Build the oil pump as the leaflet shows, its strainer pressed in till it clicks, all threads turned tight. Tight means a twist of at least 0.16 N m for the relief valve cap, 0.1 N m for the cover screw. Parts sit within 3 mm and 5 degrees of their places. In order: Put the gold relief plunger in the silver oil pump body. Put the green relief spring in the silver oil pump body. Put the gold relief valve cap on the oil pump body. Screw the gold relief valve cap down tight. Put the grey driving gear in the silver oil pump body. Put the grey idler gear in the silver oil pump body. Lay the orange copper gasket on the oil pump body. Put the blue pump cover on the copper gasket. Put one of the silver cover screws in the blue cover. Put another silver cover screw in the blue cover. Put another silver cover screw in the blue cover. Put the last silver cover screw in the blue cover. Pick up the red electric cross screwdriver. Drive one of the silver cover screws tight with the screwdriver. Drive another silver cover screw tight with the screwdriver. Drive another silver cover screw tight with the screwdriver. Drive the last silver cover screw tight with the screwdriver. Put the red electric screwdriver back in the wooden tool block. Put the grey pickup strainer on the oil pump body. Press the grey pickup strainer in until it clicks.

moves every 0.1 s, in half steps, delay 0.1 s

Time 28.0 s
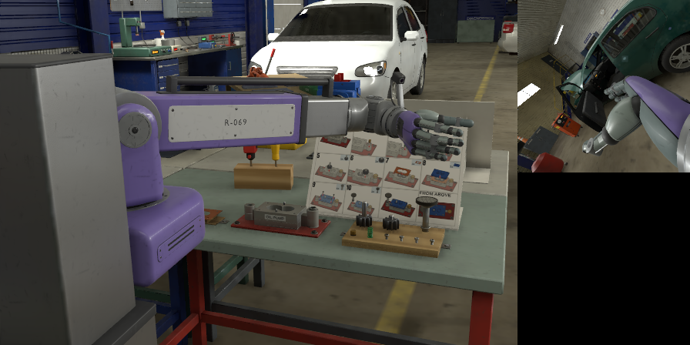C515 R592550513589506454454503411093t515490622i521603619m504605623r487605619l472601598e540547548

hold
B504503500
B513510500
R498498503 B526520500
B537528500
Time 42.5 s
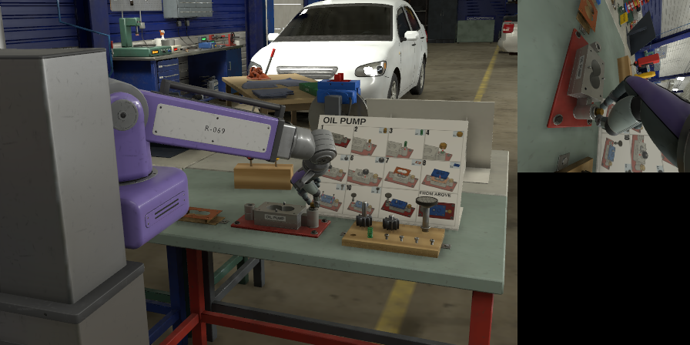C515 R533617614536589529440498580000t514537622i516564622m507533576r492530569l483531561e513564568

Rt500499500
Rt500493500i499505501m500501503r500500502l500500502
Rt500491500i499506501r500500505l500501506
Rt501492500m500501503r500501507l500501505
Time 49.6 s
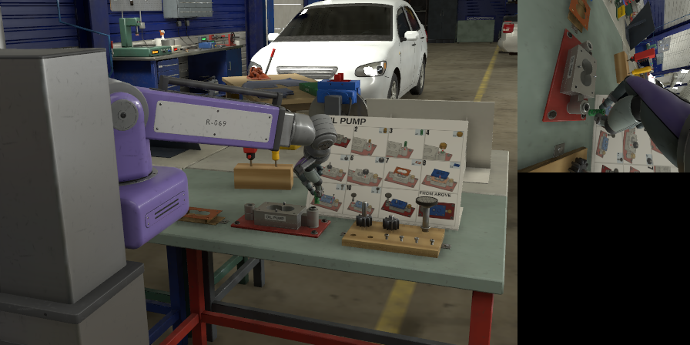C515 R534609613537590524443501582000t516539622i516562622m507532570r492528564l483531557e513557568

hold
hold
R500500500
hold
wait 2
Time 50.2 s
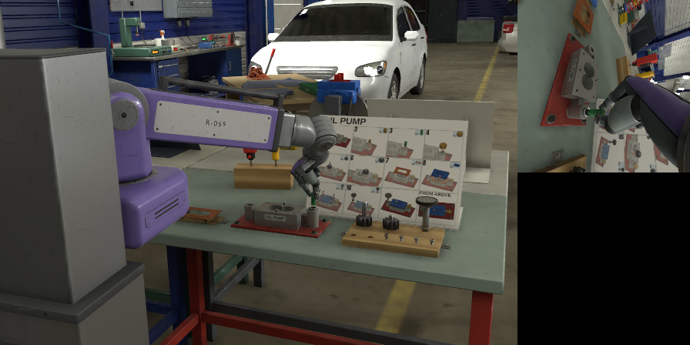C515 R533611614535590525440501580000t516539622i516562622m507532570r492528564l483531557e513558569

R499502497505500503500
R498508496508500506500t503516493i501490497
R498516496
R499520497503500502500
R498522499
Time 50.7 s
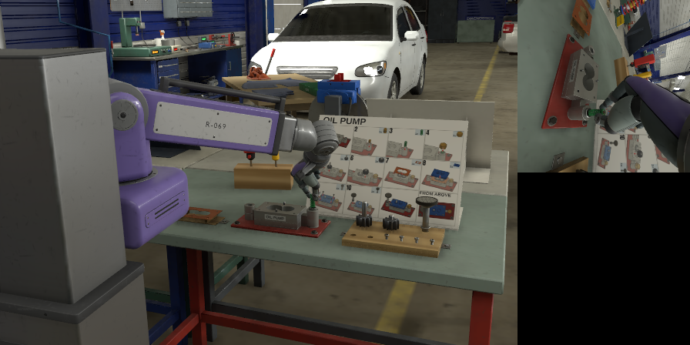C515 R533612614533590529440497580000t516539622i516562622m507532570r492528564l483531557e514560568

R498522499
R500516500
R500506500
hold
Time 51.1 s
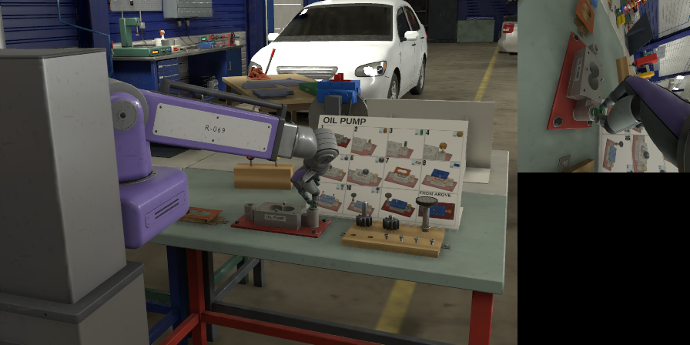C515 R533616614533590529440496580000t517539622i516562622m507532570r492528564l483531557e514564568

hold
hold
R500500500t501512495i501492498
Rt500504499i500497500r500500499
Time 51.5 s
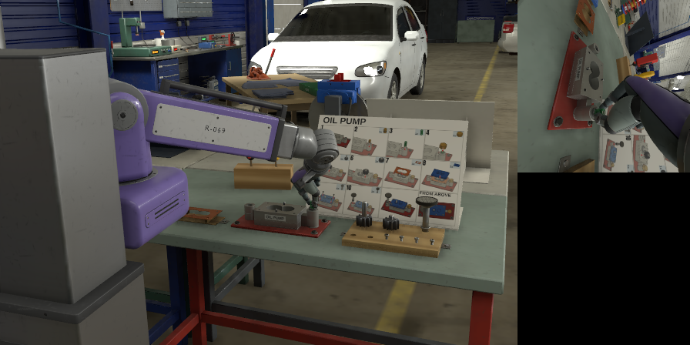C515 R533616614533590529440496580000t517539622i516562622m507532570r492528564l483531557e514564568

Rt500499500i500499500r500500501
Ri500499500r499500500
Rt500499500i500501500r500500499
Rt500499500r500500499
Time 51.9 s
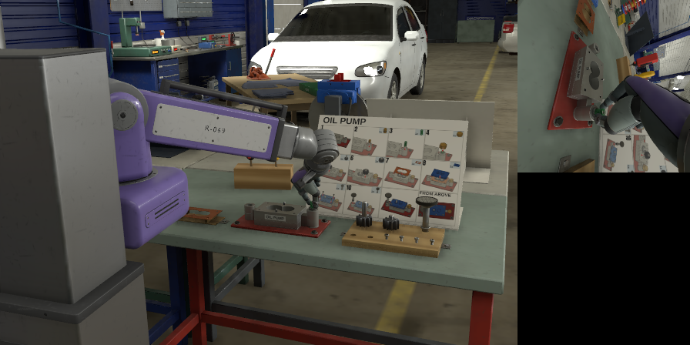C515 R533617614533590529440496580000t516537622i516563622m507532570r492528565l483531557e514564568

Rt500497499i499503500
Rt500491499i500506500m500500503r500500503l500500503
Rt499490500i499507501m500502506l499500505
Ri500504500m500501506r499502509l499501510
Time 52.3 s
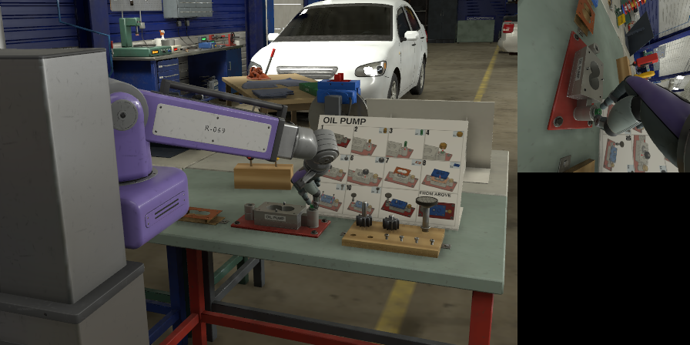C515 R533617614533590529440496580000t516534622i515566623m507532571r492528566l483531557e514564568

Ri500501500m500502510l500501506
Ri500498500m500502506r499501505
Ri500499500m500503505r500501503l500501502
R496486517502506504500t500496500i500503500m500501503r500501503l500501502
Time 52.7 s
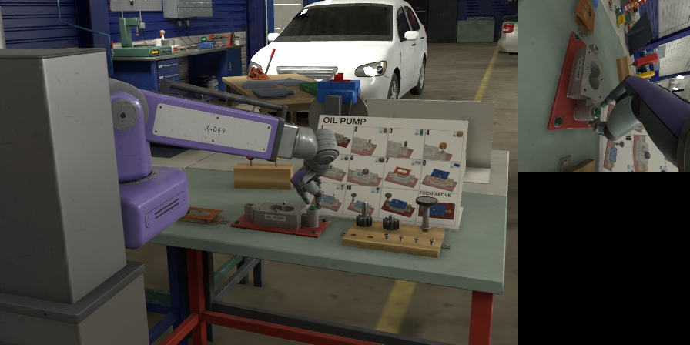C515 R533617614533590529440496580010t515527622i515570623m507534581r491530574l482532565e514564568

R491468538506516509500t500493500i500507500m499501505l500501502
R486462563508526513500t500492500i500507500r500501502l500500504
R484470576510534517500i500505500l500500504
R481482584512536518500
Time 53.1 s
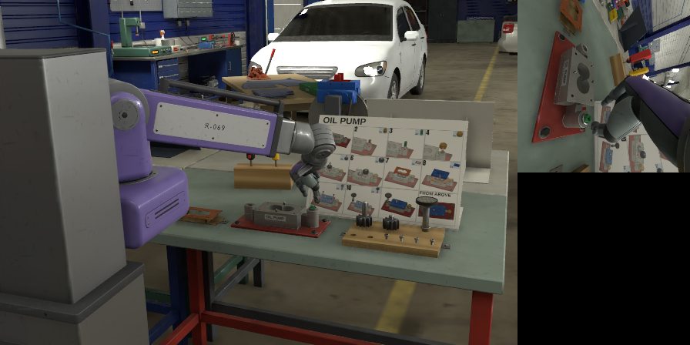C515 R531612620531591528448491585020t515521622i515575623m506536586r491531577l482533568e512561571

R482488587514536519500
R483490585513536516500
R483490585512536518500
R480490586514538519500
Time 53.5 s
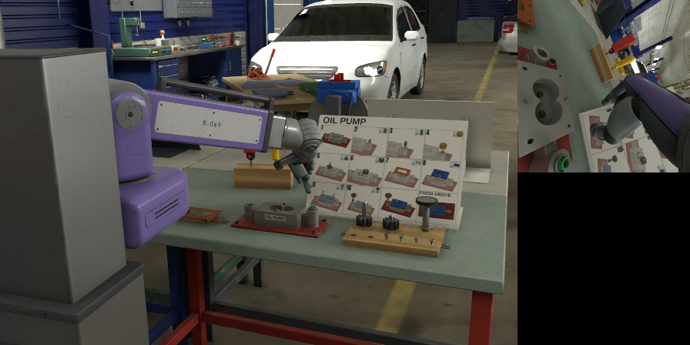C515 R528610636527592528471480594023t515518622i515577623m506536587r492531578l482532570e507561582

R481490584515538517500
R484492584515538517500
R487494583513536516500
R489494580512536518500
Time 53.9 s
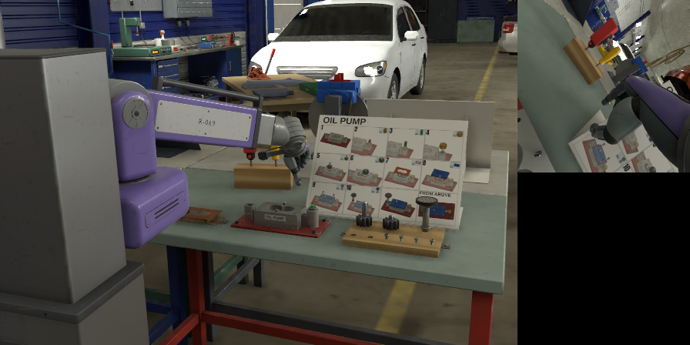C515 R524608652523593529497471596023t515518622i515577623m506536587r492531578l482532570e501562594

R492496576512536518500
R497496573514536519500
R500498570514536519500
R505500567514536519500
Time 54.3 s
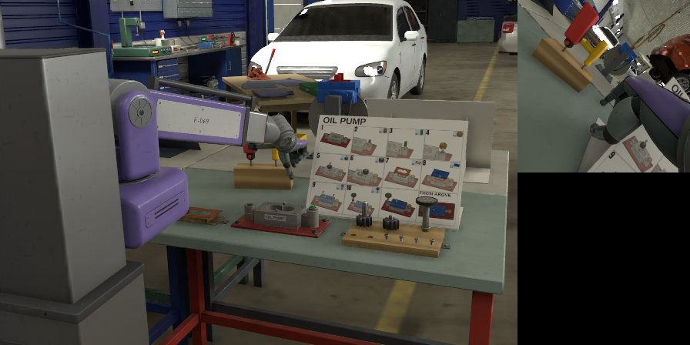C515 R523607667518593531523465591023t515518622i515577623m506536587r492531578l482532570e496564606

R509502564512538518500
R513504559512536518500
R515504556514536519500
R520506552513536521500
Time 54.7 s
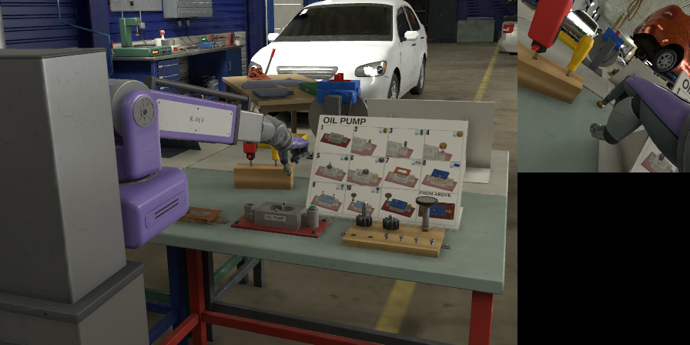C515 R524608680515593534548463580023t515518622i515577623m506536587r492531578l482532570e493566618

R524508550513538521500
R531510547513538521500
R533512544511536520500
R538514540511536520500
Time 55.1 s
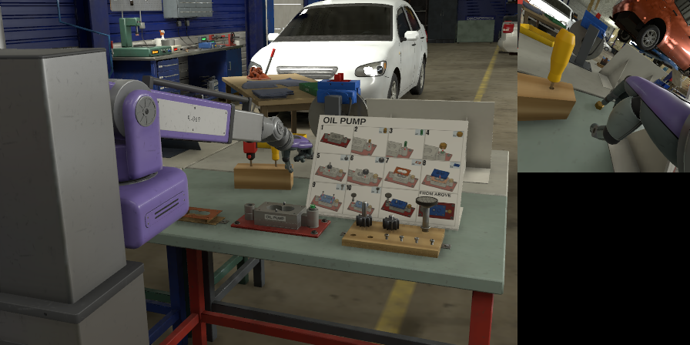C515 R528610690511592538570466563023t515518622i515577623m506536587r492531578l482532570e494568630

R541514535513536521500
R546516532513538521500
R547518530513536521500
R550520529511536520500
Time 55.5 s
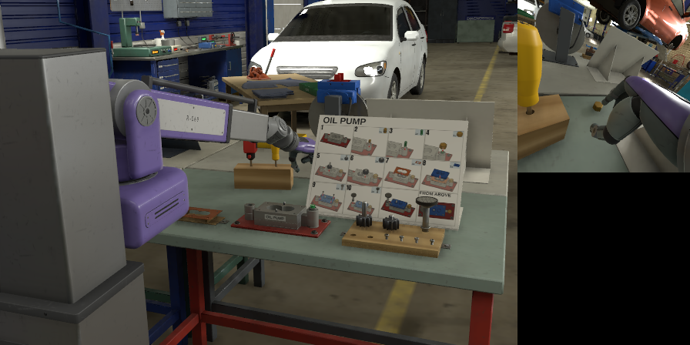C515 R536613698508590543586472542023t515518622i515577623m506536587r492531578l482532570e497570640

R550520529511536520500
R553520529511536520500
R551520528513536521500
R551522528513536521500
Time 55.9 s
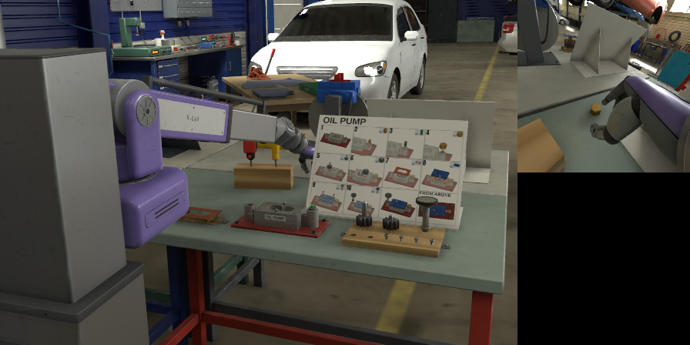C515 R545617704507588548597483519023t515518622i515577623m506536587r492531578l482532570e504573650

R549526528511536520500
R544530525509532518500
R537536520509528516500
R525530512505518511500
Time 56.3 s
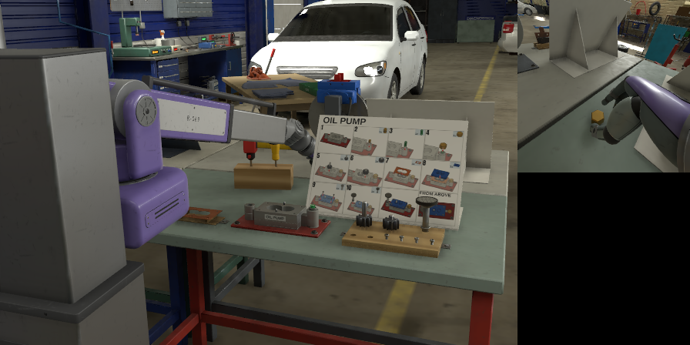C515 R554622710507585552600495495023t515518622i515577623m506536587r492531578l482532570e511577660

R511518505502508504500
R503506499
hold
hold
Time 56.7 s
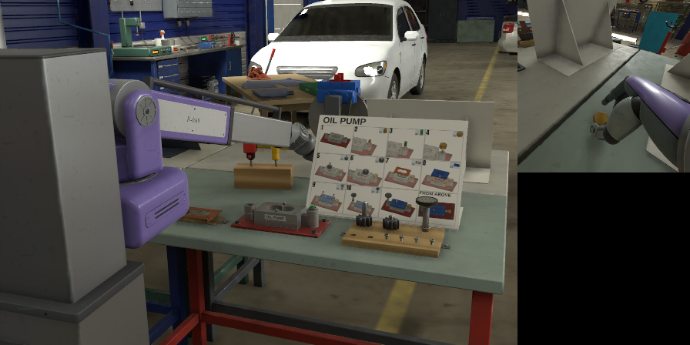C515 R558627711507584554599500487023t515518622i515577623m506536587r492531578l482532570e514580664

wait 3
R499496497
R499494497
hold
hold
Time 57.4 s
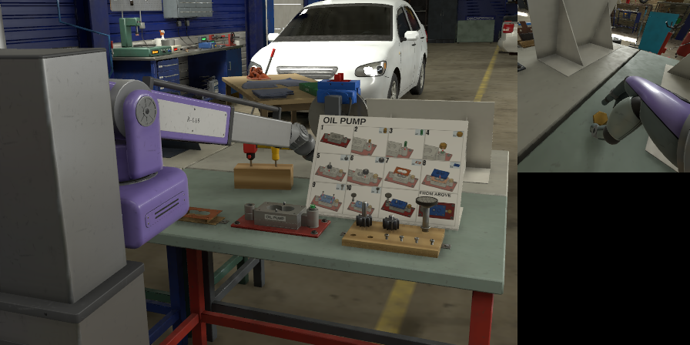C515 R558627711507584554599500487023t515518622i515577623m506536587r492531578l482532570e514580664

hold
R497510498t500505500i500504500
R492522497502500501500t500507500i500501500
R494528498
R497522498t500505500i500501500
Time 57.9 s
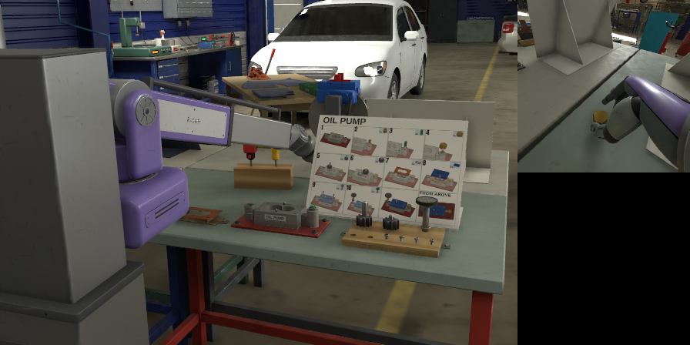C515 R557629711507584554599500487021t515522622i515579623m506536587r492531578l482532570e513582664

Rt500504500i500501500
Rt500504500
Rt500504500i500501500
R501498498t500504500
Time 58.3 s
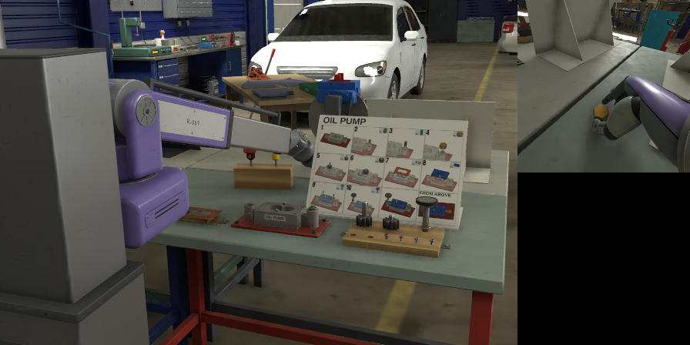C515 R557632711507584554599500487015t515527622i515579623m506536587r492531578l482532570e513584663

Rt500504500
Rt499504500
Rt499504500i499505500
Rt500504500
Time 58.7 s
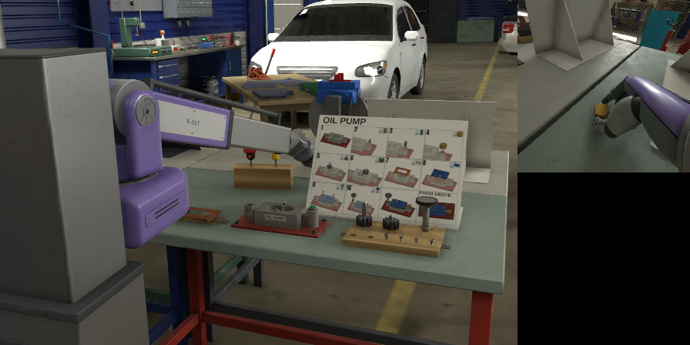C515 R557632711507584554599500487011t515531622i515580623m506536587r492531578l482532570e513584664

Rt500504500
Rt500504500i500502500
hold
Rt500504500
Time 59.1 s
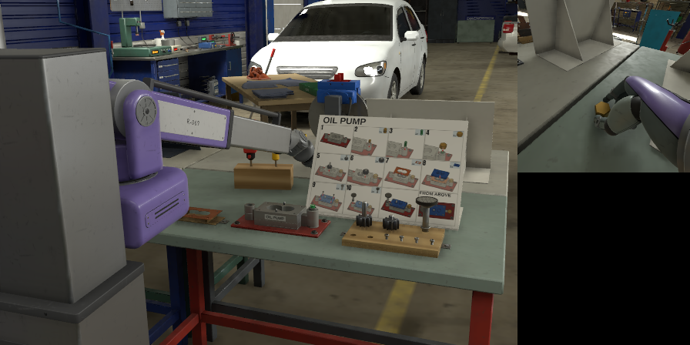C515 R557632711507584554599500487009t515536622i515584623m506536587r492531578l482532570e513584663

Rt500504499
Rt500504499
Rt500504500
R499498497t500503500
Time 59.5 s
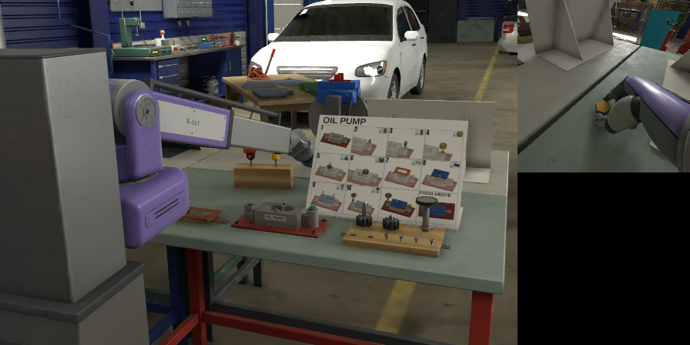C515 R557632711507584554599500487006t515539622i515585623m506536587r492531578l482532570e513584664

hold
Rt500503498i500495501
Rt501510495i501488501m501498496r500499496l501499498
Rt502516492i501481500l501499496
Rt502517492m500498496r500499496l502499496
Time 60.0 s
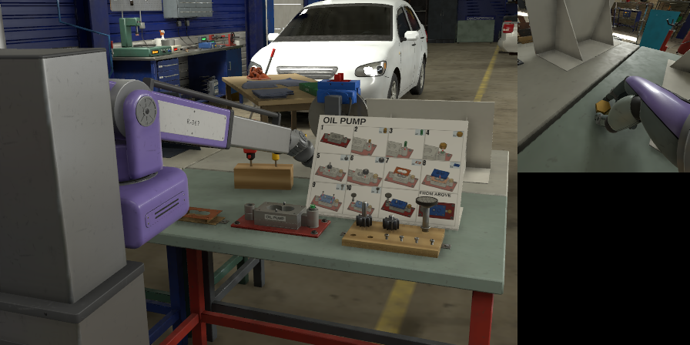C515 R557632711507584554599500487004t515540622i515582623m506536586r492531578l482532570e513584663

Rm500498496r500499496l502499496
Rt502518491i501487499m500498496r500499496l502500496
R500474500m500498496r500499496l501499496
R500440500m500498496r500499496l501499496
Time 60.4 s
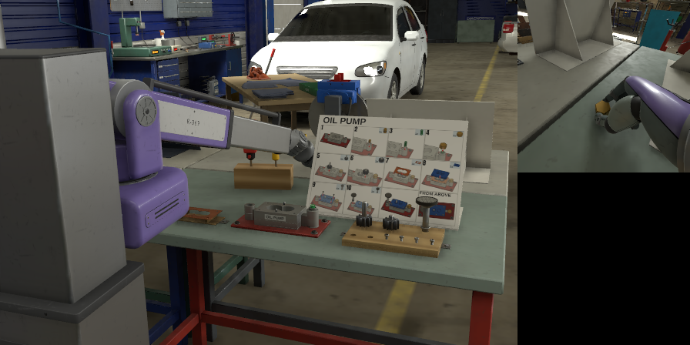C515 R557632711507584554599500487002t516540622i515579623m506535583r492530573l484531564e513584663

R499404497m500499496r500499496l500499496
R499382497t502518492m501499496r500499496
R499372497m501499496r500499496
R500370500m500499496r500499496l500501499
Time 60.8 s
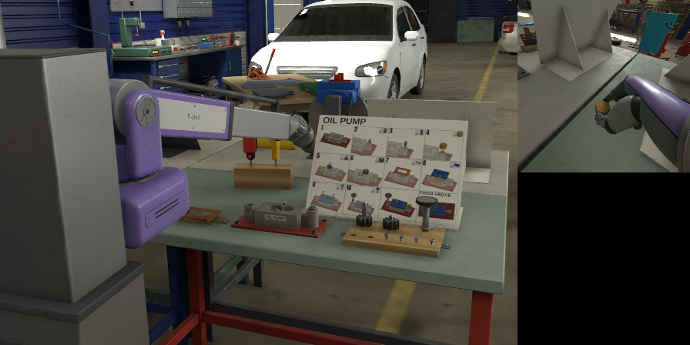C515 R557617711507584554599500487002t516540622i515580623m506534579r492529569l484530559e513571663

R501372498m500499496r500500496
R499372497m500499496l500501499
R499372497m500499496
R498370499m500499496r500501497
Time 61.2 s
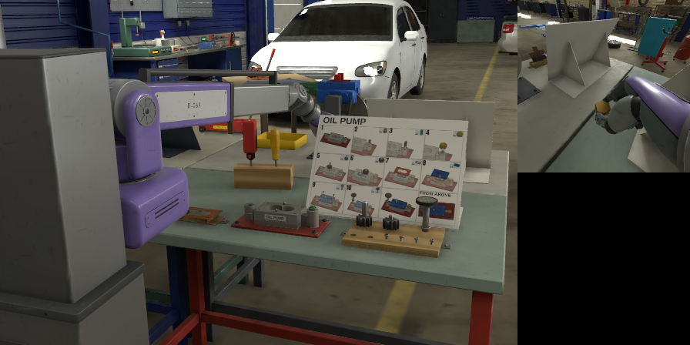C515 R557593711507584554599500487001t516540622i515580623m507533575r492528566l483531557e513551663

R500372500
R501376498500500500500m500500497
R501390498
R499408497
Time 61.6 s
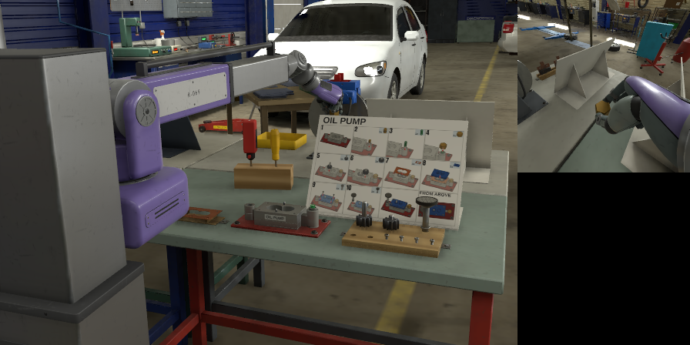C515 R557569711507584554599500487001t515540622i515580623m507532571r492529564l483531557e513530663

R499442497
R498470499
hold
hold
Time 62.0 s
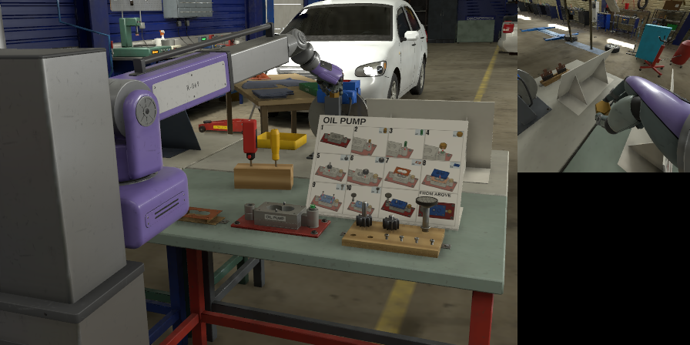C515 R557557711507584554599500487001t515540622i515580623m507532570r492529564l483531557e513519663

hold
B498500500
B488500500
B472501500
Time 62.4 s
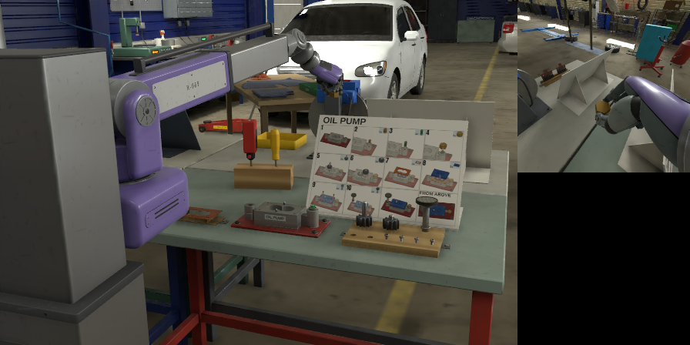C515 R556557711507584554599500487001t515540622i515580623m507532570r492529564l483531557e512519663

B458501500
R498492492t502517493 B453501500
B457501501
B469501501
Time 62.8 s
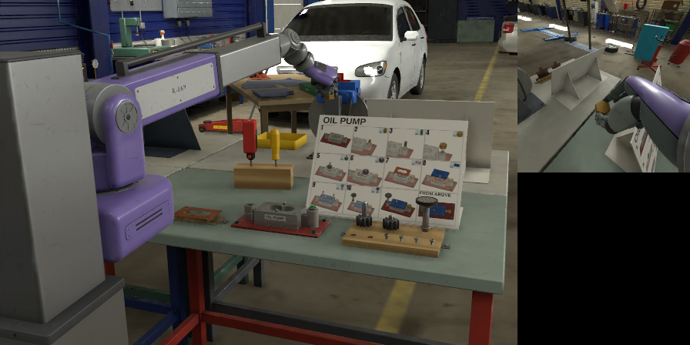C515 R550556694507584554599500487001t515540622i515579623m507532570r492529564l483531557e507519648

hold
hold
hold
hold
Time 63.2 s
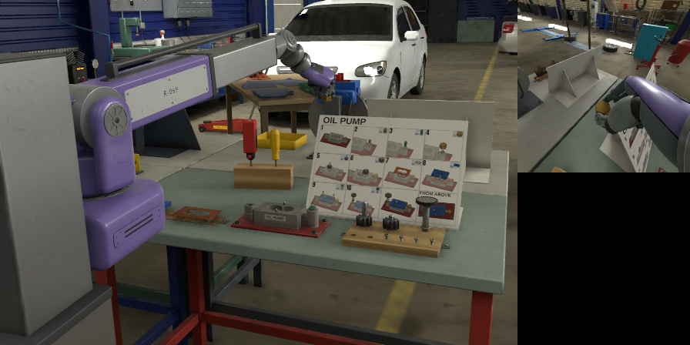C515 R548557690507584554599500487001t515540622i515579623m507532570r492529564l483531557e504519642

hold
hold
hold
R499494497
R499478497
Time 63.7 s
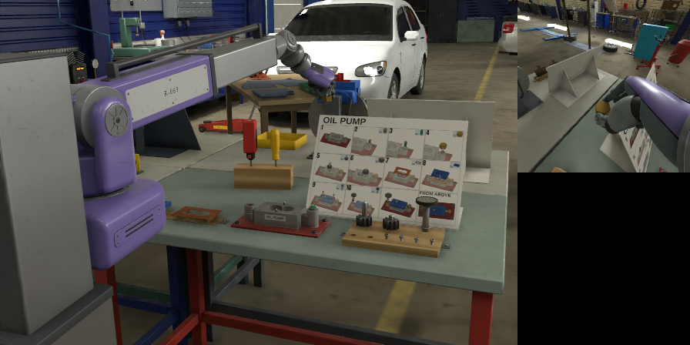C515 R548557690507584554599500487001t515540622i515579623m507532570r492529564l483531557e504519642

R499464494500498500500
R497474476500486500500
R495498458500474500500
R492522441500464500500
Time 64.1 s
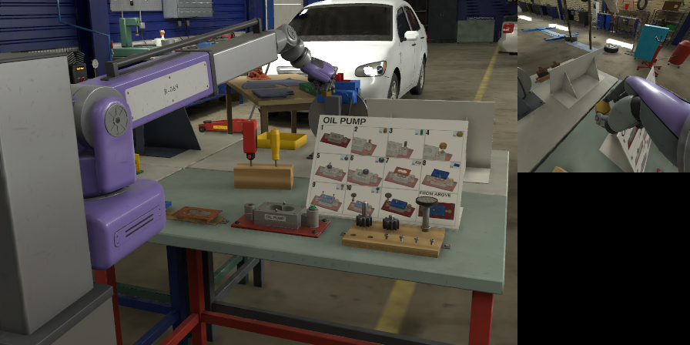C515 R548553689505584554600500490001t515540622i515579623m507532570r492529564l483531557e504515640

R491536436500460500500
R490544433500458500500
R492546434502458501500
R492546434502458501500
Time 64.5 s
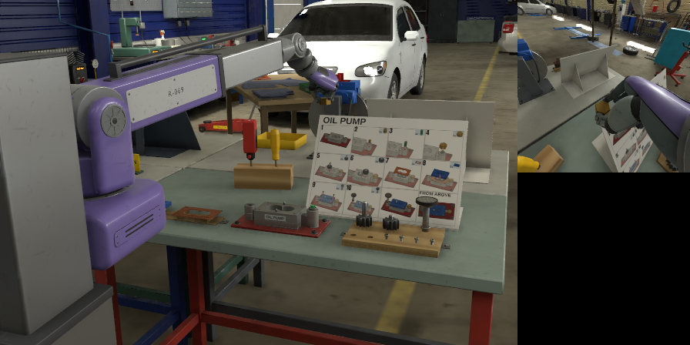C515 R546559678492584553599500515001t515540622i515579623m507532570r492529564l483531557e508521623

R492548434500458500500
R492546434500456500500
R489548434500456500500
R489546434500456500500
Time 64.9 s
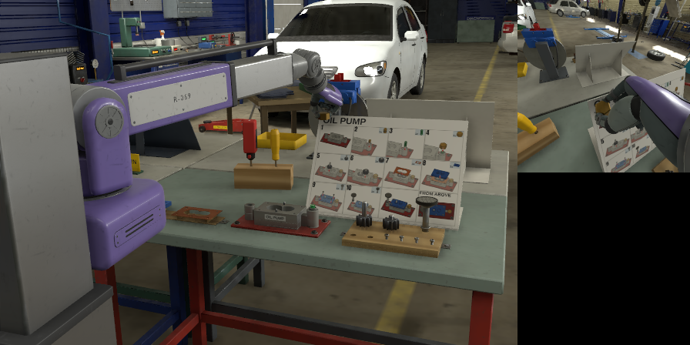C515 R543568666477584550591500541001t515540622i515579623m507532570r492529564l483531557e514529608

R488546436500458500500
R490546437500458500500
R491548436500458500500
R491548436500456500500
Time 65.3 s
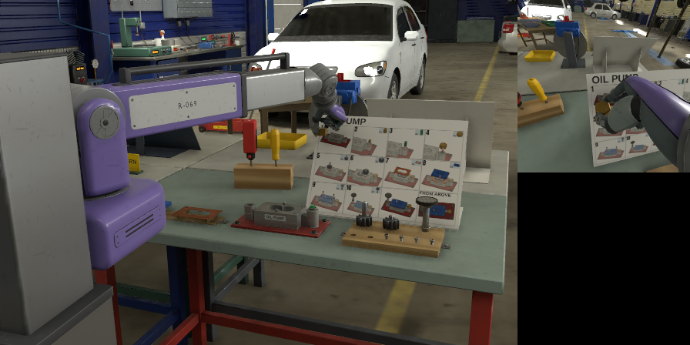C515 R541577654465584542576500565001t515540622i515579623m507532570r492529564l483531557e521537595

R490548437500456500500
R490548437499456502500t503516493
R490548437499458502500
R490548437500458500500
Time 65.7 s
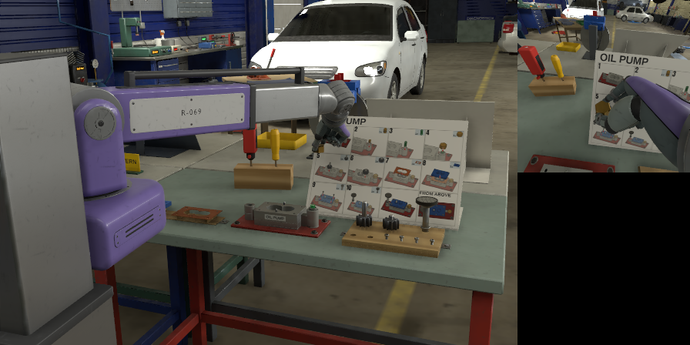C515 R539587642454584531555500583001t515539622i515579623m507532570r492529564l483531557e529545586

R488548436500456500500
R490548437498456499500
R488548439497456501500
R488550439497458501500
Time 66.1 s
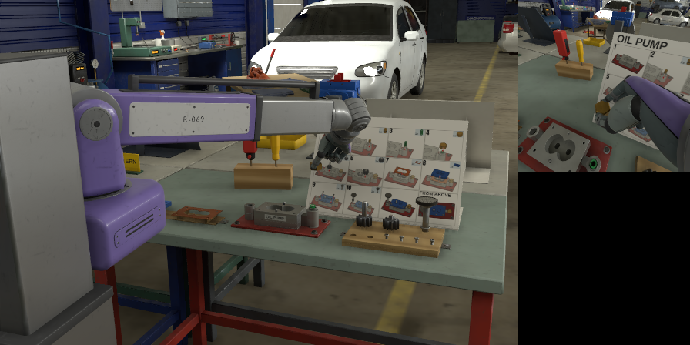C515 R536596629448584517530500595001t516539622i515579623m507532570r492529564l483531557e536553579

R487554441499460502500
R490556447500464500500
R491554460500472500500
R494538477498482499500
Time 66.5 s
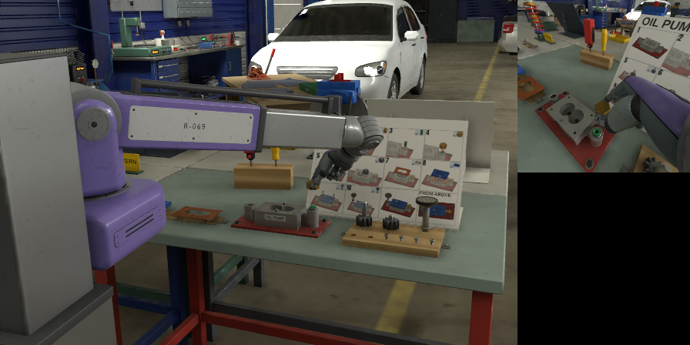C515 R534607618445584503505500600001t516539622i515579623m507532570r492529564l483531557e542562575

R498520489
R499504497
R500500500
hold
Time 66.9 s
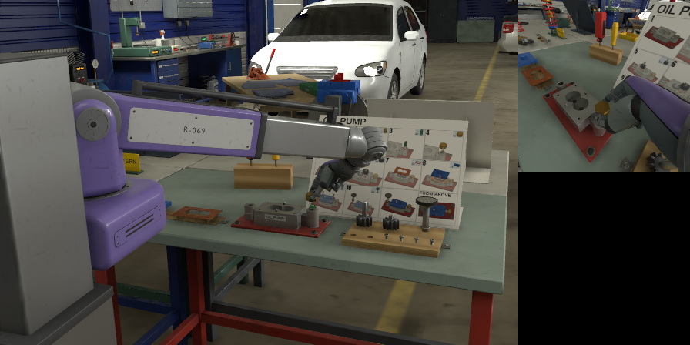C515 R534612615445584498497500600001t516539622i515579623m507532570r492529564l483531557e544567575

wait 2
R500502493
R499508487
R500512483t501516494
R500512486
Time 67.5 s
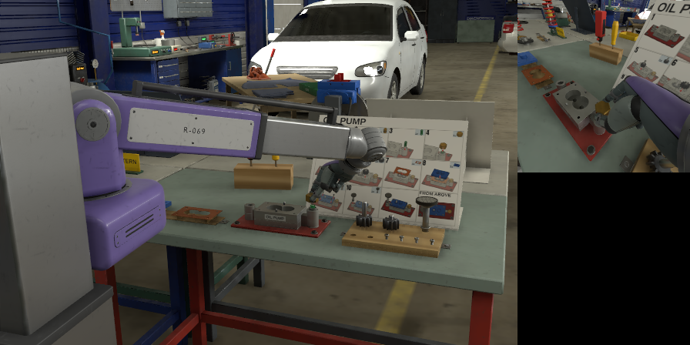C515 R534613614445584498497500600001t516539622i515579623m507532570r492529564l483531557e544567575

R500514490
R499514494500502500500
R498510496500516500500
R498502496500530500500
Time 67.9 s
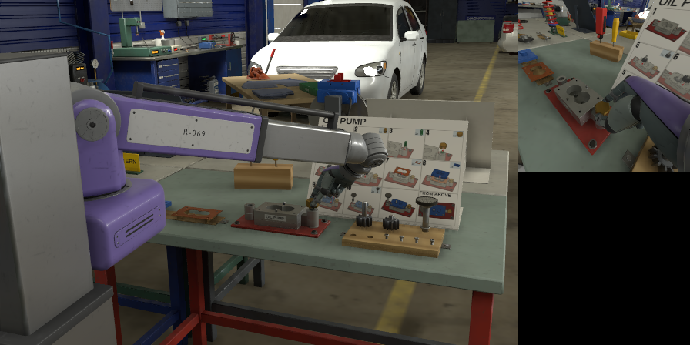C515 R534616612445584498498500600001t515539622i515579623m507532570r492529564l483531557e544570573

R496500495500540500500
R495500497500542500500
R493500495500544500500
R495500497500540500500
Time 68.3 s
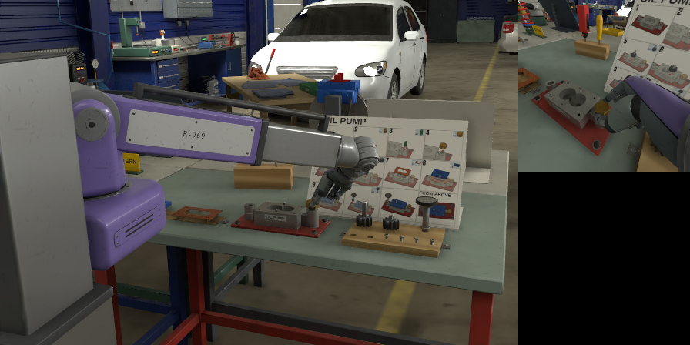C515 R533616612446584510520501598001t516539622i516579623m507532570r492529564l483531557e537570567

R495500497500528500500
hold
hold
hold
